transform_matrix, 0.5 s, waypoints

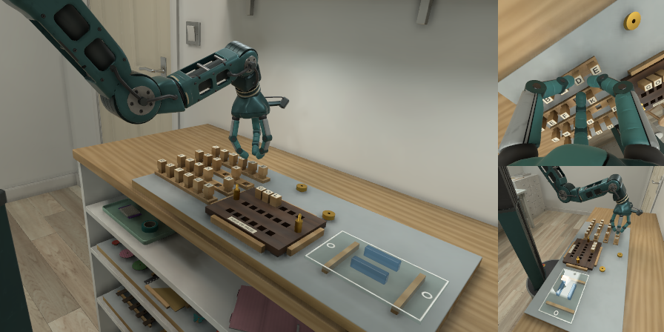R 472 -342 88, -10 -14 -99, -99 11 8, 25, tips 0 -21 152, 18 10 153, -18 10 152. Base. Camera -396 -437 402, 92 11 -37, 14 -99 6
matrix: -0.099 -0.990 -0.100 0.472 -0.984 0.112 -0.137 -0.342 0.147 0.085 -0.985 0.088; gripper: 0.025; thumb: 0.000 -0.021 0.152; index: 0.018 0.010 0.153; middle: -0.018 0.010 0.152
base: 0.000 0.000 0.000

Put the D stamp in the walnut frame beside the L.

matrix: -0.104 -0.990 -0.099 0.475 -0.982 0.118 -0.145 -0.341 0.155 0.082 -0.984 0.062; middle: -0.018 0.011 0.152
